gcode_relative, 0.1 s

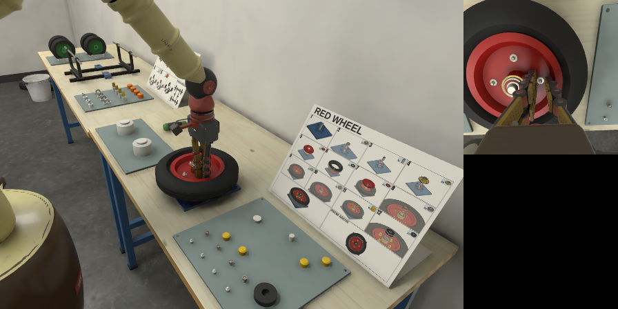R 545 221 65, 1 0 -100, 39 -92 0, 16. Base. Camera 461 -579 612, 18 84 -52, 98 -19 3

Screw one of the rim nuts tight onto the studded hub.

G91 G1 X-0.4 Y-0.2 Z12.9
